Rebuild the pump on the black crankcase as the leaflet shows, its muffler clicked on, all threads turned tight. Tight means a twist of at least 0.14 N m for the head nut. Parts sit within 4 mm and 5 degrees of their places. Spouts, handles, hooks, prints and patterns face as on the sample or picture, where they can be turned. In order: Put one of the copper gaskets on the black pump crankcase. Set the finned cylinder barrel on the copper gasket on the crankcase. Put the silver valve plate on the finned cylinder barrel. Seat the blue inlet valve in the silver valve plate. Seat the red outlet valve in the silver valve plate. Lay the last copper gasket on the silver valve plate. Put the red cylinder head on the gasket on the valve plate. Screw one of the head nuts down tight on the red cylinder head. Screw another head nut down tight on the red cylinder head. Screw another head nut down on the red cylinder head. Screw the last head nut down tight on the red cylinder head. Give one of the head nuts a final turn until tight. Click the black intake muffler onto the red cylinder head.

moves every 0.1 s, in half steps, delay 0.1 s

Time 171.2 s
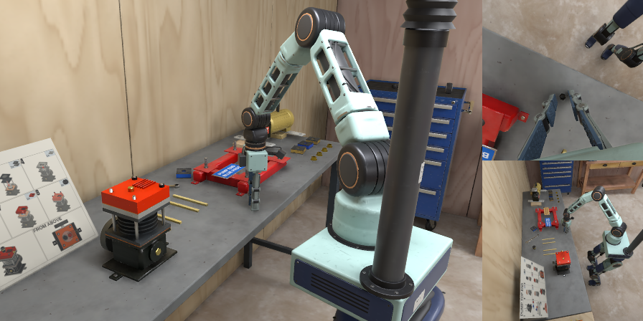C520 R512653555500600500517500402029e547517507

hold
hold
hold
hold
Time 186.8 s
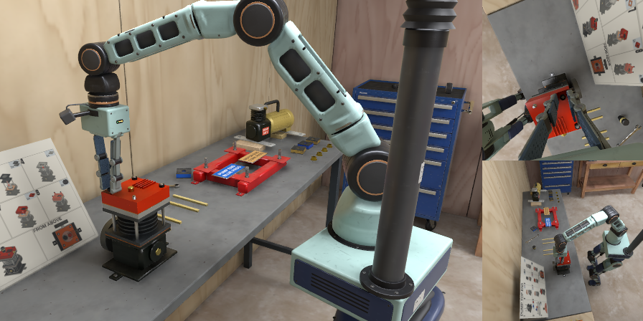C520 R427602472499600499412500547023e511510454

R500500500501388501500
R500500500501386501500e508500530
R500500500500390500500
R499500501501390499500
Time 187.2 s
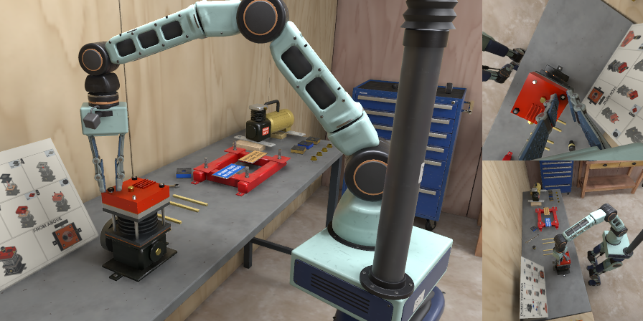C520 R427602472499600499406499465023e512510460

R500500500503386500500
R500500500501388501500
R500500500500388500500
R500500500501388499500
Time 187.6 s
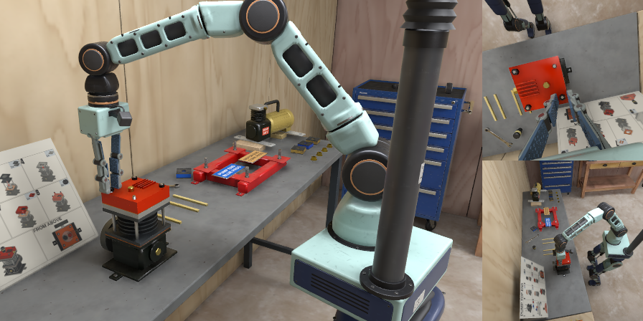C520 R427602472499600500463499407023e513511465

R500502500501388499500
R500500500500388500500
R500500500501386501500
R500500500501386501500
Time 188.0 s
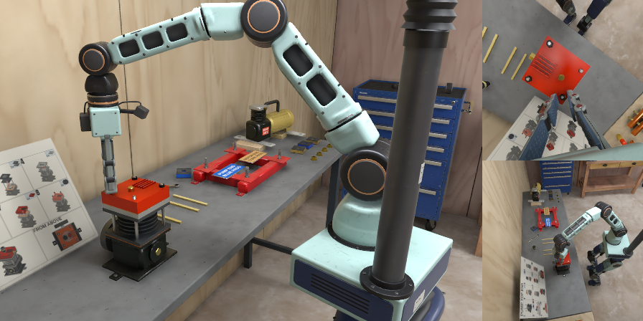C520 R427602472500600499544499410023e513512470

R500500500501386499500
R500502500501390499500
R500502500501388501500
R500500500501388501500
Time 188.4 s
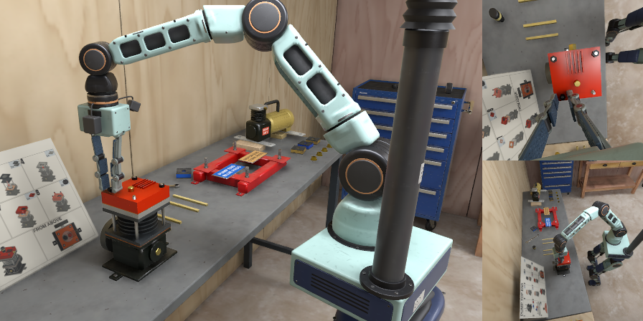C520 R427602472500600499596500473023e513514475

R500500500501388499500
R500500500501390499500
R500500500501400501500e503514530
R500500500501414501500
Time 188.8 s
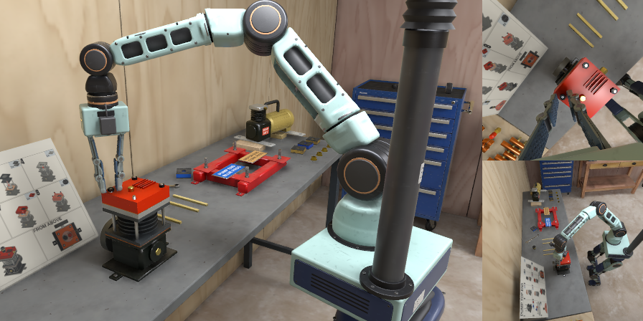C520 R427602472500600499585500552023e514516480

R500500500500448500500
R499500499500482500477
R500500500500500500500
R501500501500506500500
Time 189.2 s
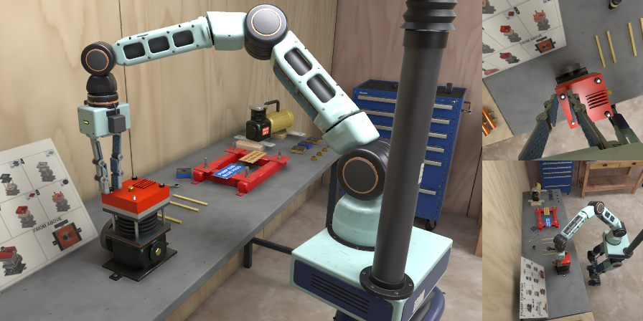C520 R427602472499600499557501582017e514518483

hold
hold
R500500500500536500500
R500500500499572499500
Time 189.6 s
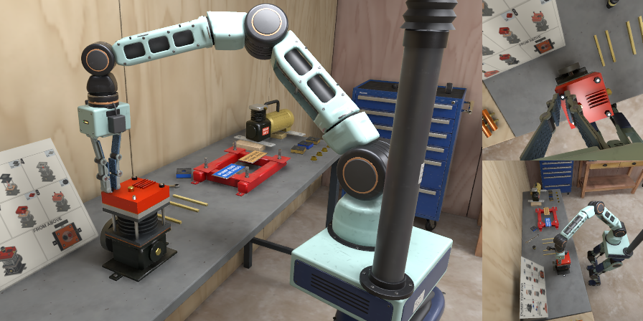C520 R427602473499600499559501581012e514518483

R500500500499594499500
R500500500499606501500
R500500500499610501500
R500500500499612499500
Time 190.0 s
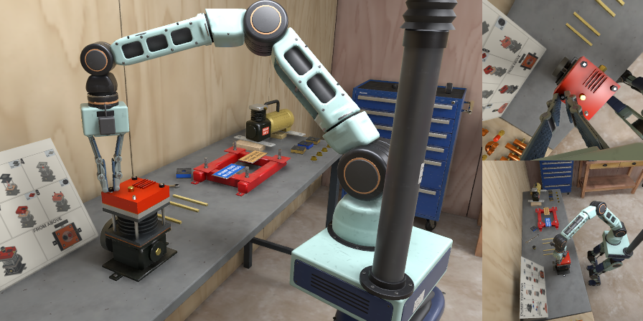C520 R427602473499600499598501518012e514515477

R500500500499612499500
R500500500500612500500
R500500500500612500500
R500500500497612500500
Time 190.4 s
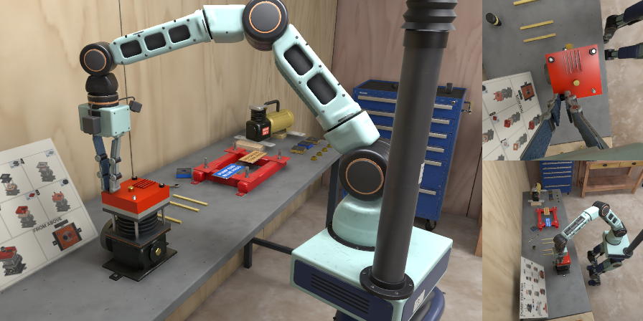C520 R427602473499600499586500448012e513513473

R500500500497612500500
R500500500499612501500
R500500500500612500500
R500500500499614499500
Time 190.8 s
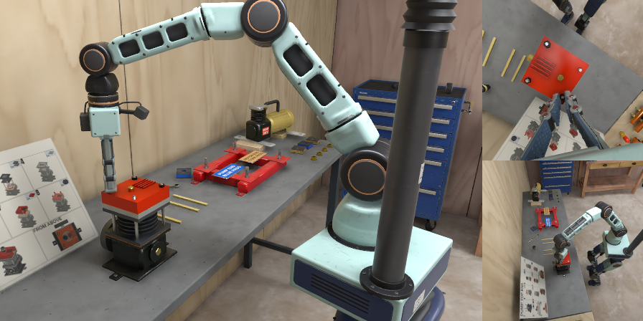C520 R427602473499600499519499402012e513511468

R500500500497614500500
R500500500497612500500
R500500500500612500500
R500500500500610500500
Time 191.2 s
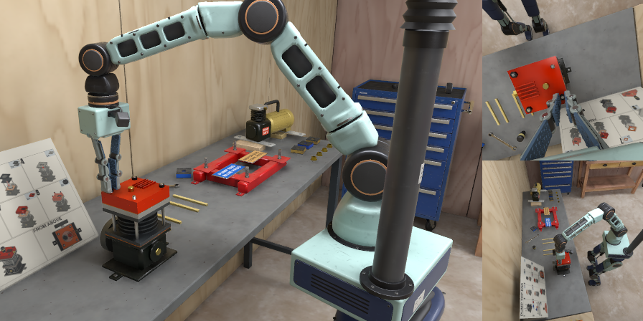C520 R427603473499600499439499421012e512511463

R500500500497612500500
R500500500497614500500
R500500500499614499500
R500500500500610500500
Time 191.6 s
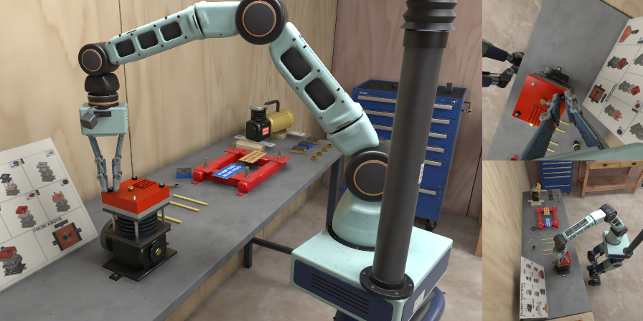C520 R427603473499600499400499502012e511511457

R500500500500612500500
R500500500499610499500
R500500500499602499500
R501500499500584500500
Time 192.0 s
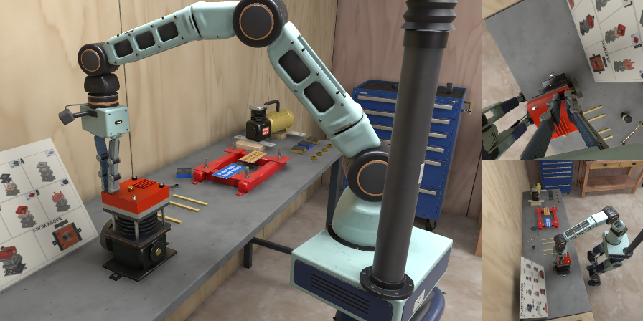C520 R427603473499600499427500568012e510511453

R501500499500550500500
R501500499500518500511
R500500500500500500500
R500500500500490500500
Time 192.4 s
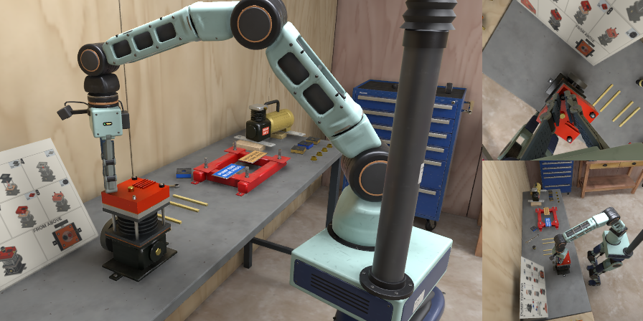C520 R427603472499600499460500592019e510511450

R500500500500460500500
R501500501500430500500
R501500501500408500500e506496527
R500500500501392501500
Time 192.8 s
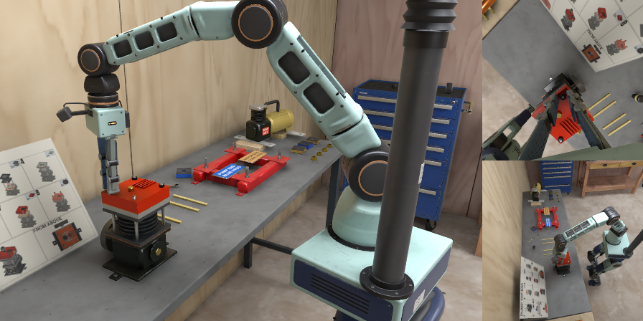C520 R427603472499600499436500577023e510511452

R500498500501388501500
R500500500503390500500
R497500500503388500500
R500500500500388500500
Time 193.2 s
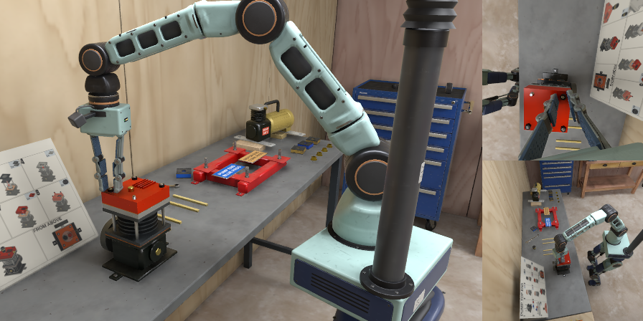C520 R427603473499600500400499506023e512510457

R500500500500388500500
R500500500501388499500
R500500500503388500500
R500500500500386500500
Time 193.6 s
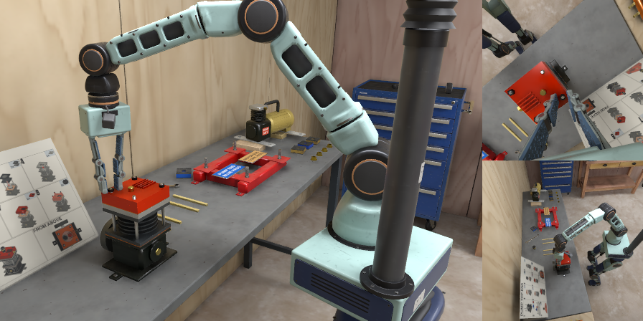C520 R427603472499600499428499431023e512510462

R500500500500386500500
R500502500501386499500
R500502500503388500500
R500500500501388501500
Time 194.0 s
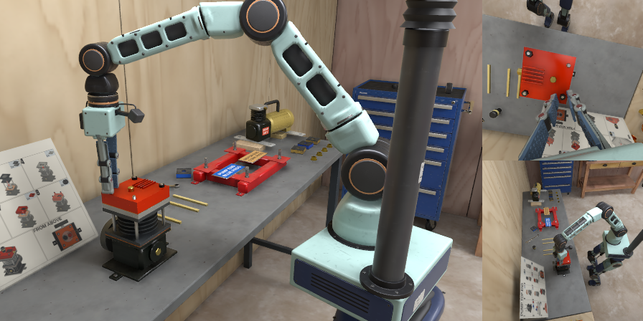C520 R427603472500600499504499400023e513511467

R500500500500388500500
R500500500501390499500
R500500500503388500500
R500500500501388501500
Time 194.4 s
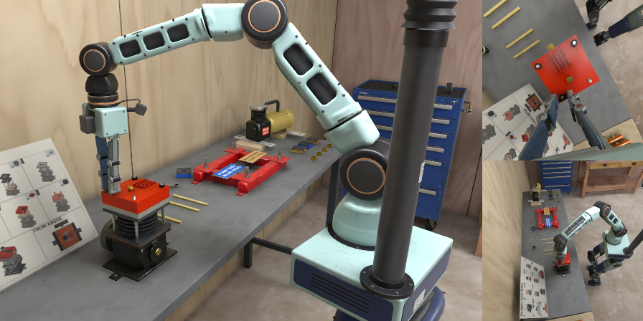C520 R427603472500600499577500436023e513513472

R500500500500386500500e503514533
R500500500501390499500
R500502500501388499500
R500500500500388500500
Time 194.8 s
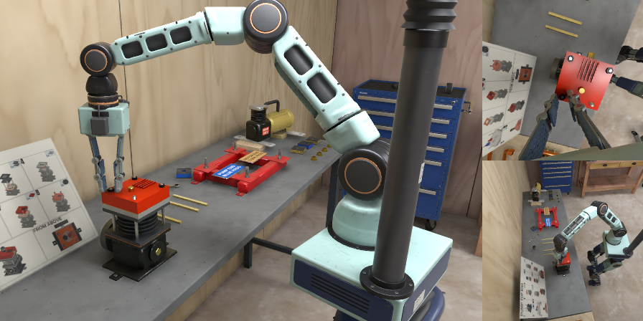C520 R427603473500600499599500514023e514515478

R500500500500400500500
R499500501501416501500
R500500500501448501500
R500500500500482500477
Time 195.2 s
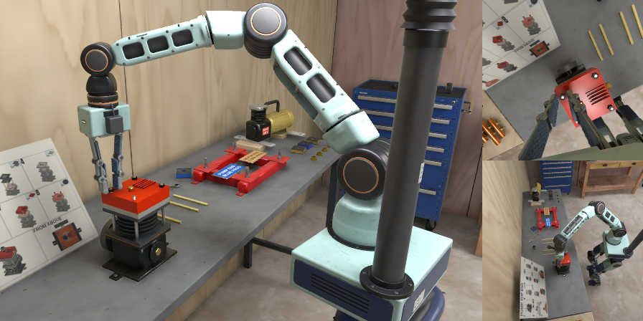C520 R427602473499600499564501577023e514517483

hold
R500502500500504500500
R501500499500504500500
hold
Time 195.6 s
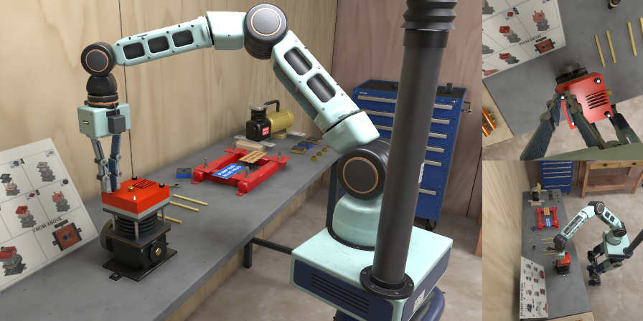C520 R427602473499600499558501582012e514518483

hold
hold
hold
R501500499500536500500
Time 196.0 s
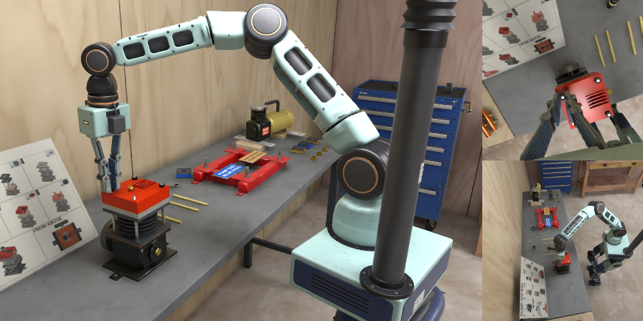C520 R427602473499600499559501581012e514517483

R501500499499572499500
R501500499497594500500
R501500499497606500500
R501500499499612499500
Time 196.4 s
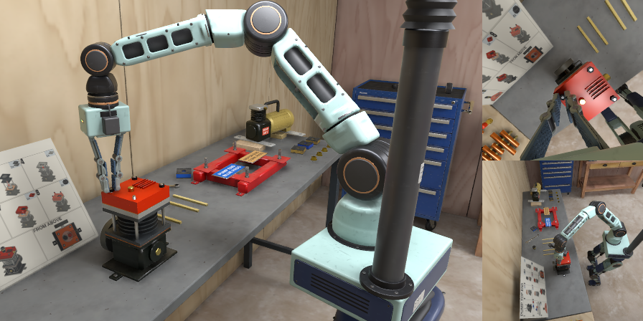C520 R427603473499600499588501548012e514516480

R501500499499614499500
R501500499499614499500
R500500500499612499500
R500500500497612500500
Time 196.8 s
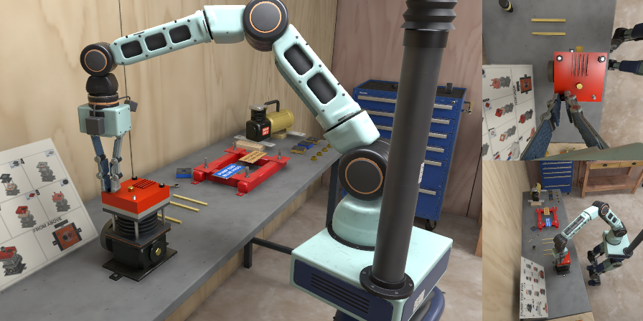C520 R427603473499600499594500467012e514513474

R500500500499612501500
R499500499500612500500
R499500499499612499500
R500500500497612500500
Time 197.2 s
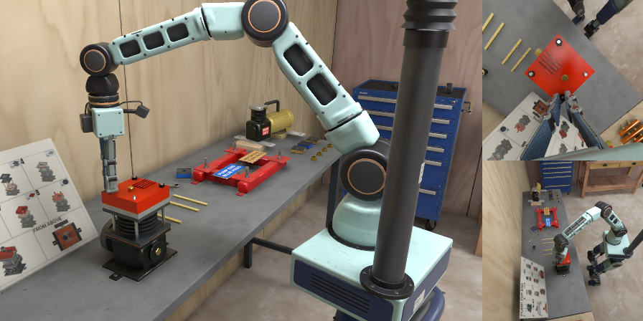C520 R427603473499600499539500408012e513512469

R500500500497614500500e499496484
R500500500499612499500
R500500500499612499500
R500500500499614501500
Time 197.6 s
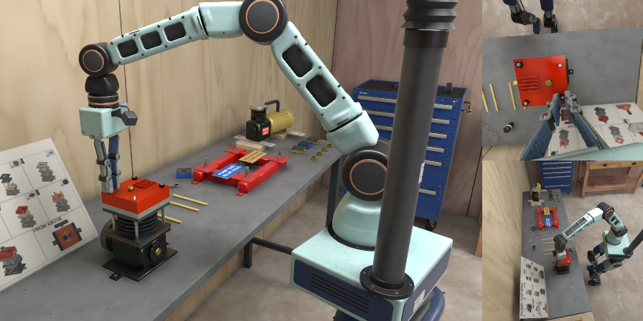C520 R427603473500600499458499409012e512511464

R500500500499610501500
R500500500497612500500
R500500500499612499500
R500500500499614499500
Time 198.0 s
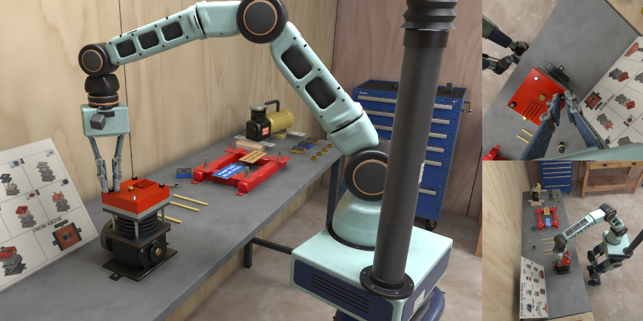C520 R427603472499600499405499470012e512510459

R500500500500614500500
R500500500500610500500
R500500500500608500500
R500500500499600499500
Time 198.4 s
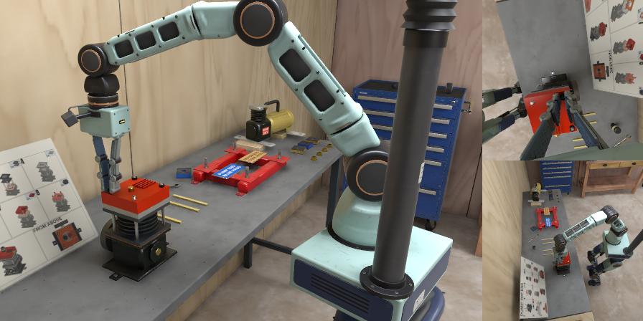C520 R427603472499600499414500552012e511510454

R500500500497586500500
R501500499500552500500
R501500499500516500511
hold
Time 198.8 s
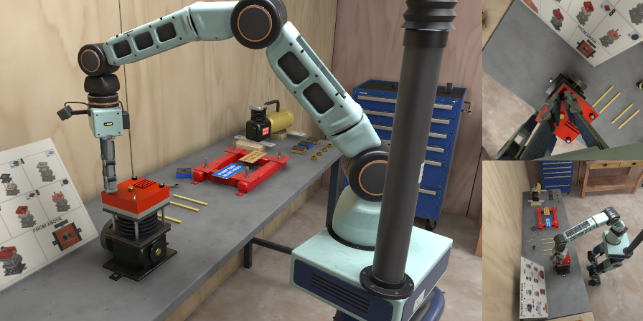C520 R427603473499600499459500591012e510511451

R501500501500490500500
R500500503500460500500
R500500500501430501500
R500500500503406500500
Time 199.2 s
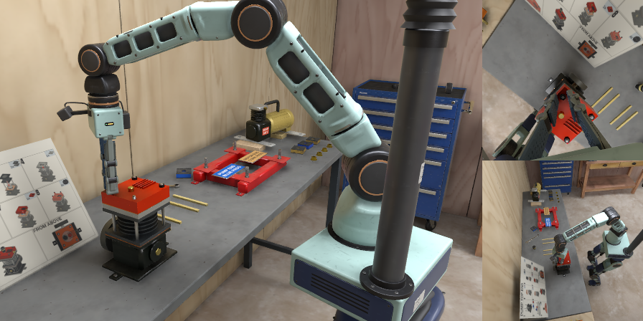C520 R427603473499600499448501586023e510511452

R500500500503392500500
R500500500500388500500
R500500500500388500500
R500500500501386501500
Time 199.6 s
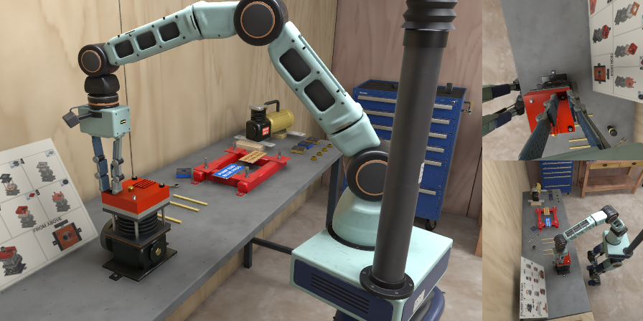C520 R427603472499600499404500527023e511510456

R500500500503388500500
R500500500501388499500
R499500501500388500500
R499500501500388500500
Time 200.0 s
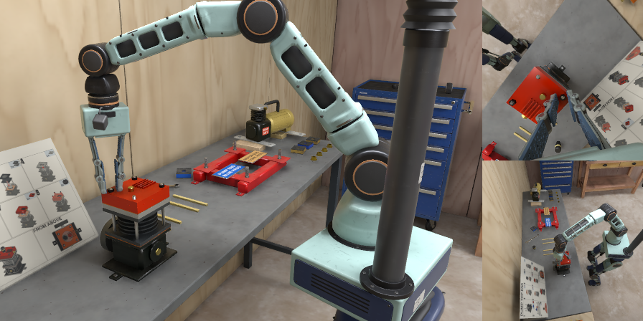C520 R427603472500600499416499446023e512510460

R500500500503390500500
R500500497503388500500e504504529
R501502499500388500500
R501502501500388500500
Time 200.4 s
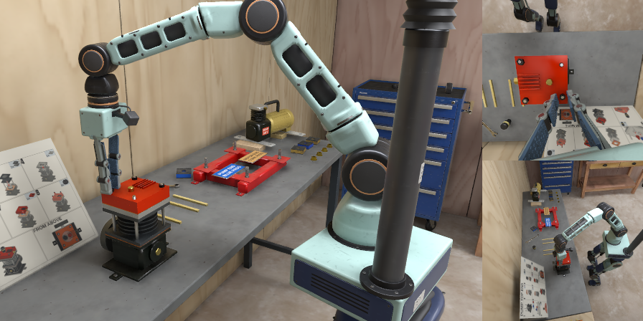C520 R427603472499600499494499400023e513511468

R500500500501388499500
R500500500503386500500
R499500501501388501500
R500500500500388500500
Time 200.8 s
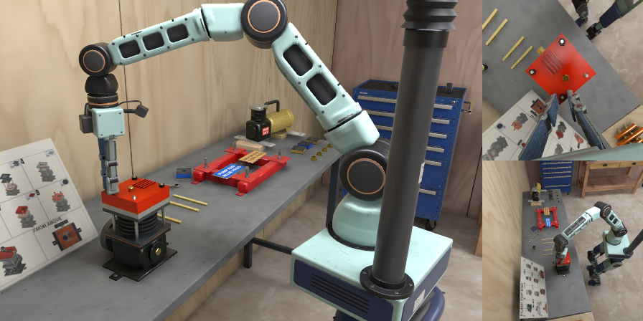C520 R427603472499600499562500422023e513512471

R500500500501388499500
R500500500503388500500
R500500500501388501500
R500502500500388500500
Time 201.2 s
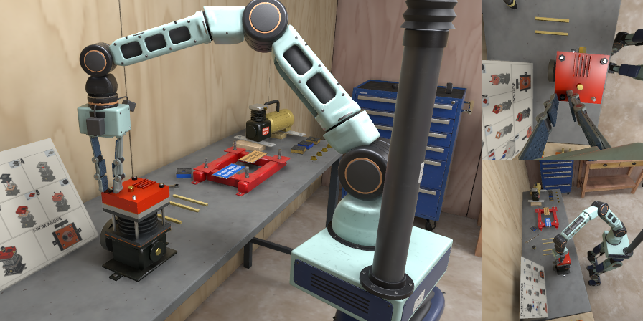C520 R427603473499600500600501493023e514514476

R500502500501390499500
R499500499501400499500
R500498500500416500500
R500500500500450500500
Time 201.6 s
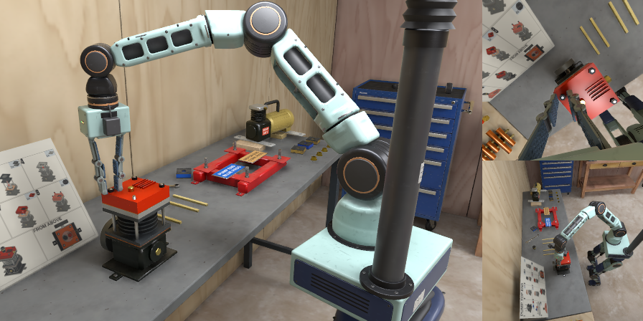C520 R427603472500600499569501573023e514517482

R501502501500482500477
R500500497500500500500
R500500500500504500500
R500500500
